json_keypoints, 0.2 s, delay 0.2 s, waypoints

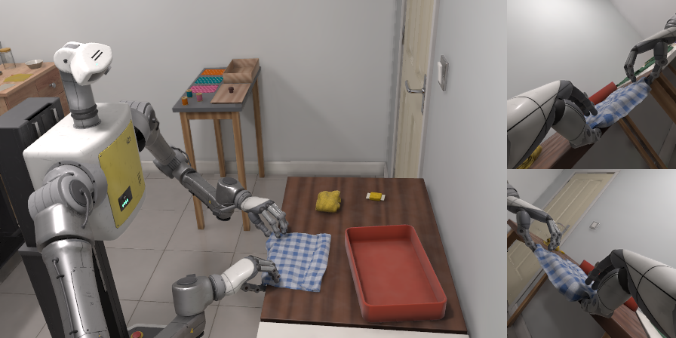R 488 -56 789, 57 41 -71, 57 42 71, 27, tips 15 26 134, 25 70 136, 6 69 136, -11 69 132. L 489 148 789, 57 -42 -71, -57 41 -71, 30, tips 15 -29 134, 25 -71 135, 6 -80 135, -11 -70 131. Base. Camera 670 -1062 1681, -17 86 -47, 99 15 -8
{"right": {"points": [419.2, -105.9, 873.9, 474.6, -66.0, 772.6, 501.2, -46.5, 805.5], "thumb": [14.6, 26.4, 134.3], "index": [25.0, 69.6, 135.6], "middle": [6.0, 68.6, 135.7], "ring": [-11.1, 69.0, 131.6]}, "left": {"points": [420.3, 198.5, 873.9, 474.6, 158.7, 771.4, 503.3, 137.8, 807.1], "thumb": [15.0, -28.9, 134.0], "index": [24.6, -70.6, 135.1], "middle": [6.4, -80.2, 135.1], "ring": [-11.3, -69.8, 131.1]}, "base": [0.0, 0.0, 0.000]}

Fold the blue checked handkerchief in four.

{"right": {"points": [418.5, -107.6, 881.0, 475.2, -66.6, 781.7, 497.3, -50.4, 808.4], "thumb": [14.7, 26.0, 134.3], "index": [25.0, 60.3, 135.6], "middle": [6.0, 59.1, 135.7], "ring": [-11.1, 59.0, 131.6]}, "left": {"points": [418.6, 201.3, 881.1, 474.1, 161.0, 780.3, 498.7, 142.8, 810.2], "thumb": [15.3, -33.8, 134.0], "index": [24.7, -64.1, 135.1], "middle": [6.4, -79.8, 135.0], "ring": [-11.3, -61.6, 131.2]}, "base": [-0.3, -0.8, 0.000]}
